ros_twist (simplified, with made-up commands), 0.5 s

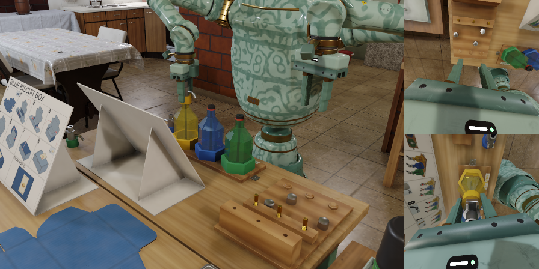R 400 -88 192, 0 1 -100, -92 -39 0, 40. L 391 410 307, 1 -1 -100, 0 -100 1, 39. Base. Camera 1096 867 590, -57 -71 -42, -78 63 1

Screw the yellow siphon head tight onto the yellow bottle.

right_twist: {linear: {x: 0.000, y: 0.000, z: 0.000}, angular: {x: 0.00, y: 0.00, z: 0.00}}
right_gripper: {position: 0.090}
left_twist: {linear: {x: 0.000, y: 0.000, z: 0.000}, angular: {x: 0.00, y: 0.00, z: 0.00}}
left_gripper: {position: 0.039}
cmd_vel: {linear: {x: 0.000, y: 0.000}, angular: {z: 0.000}}
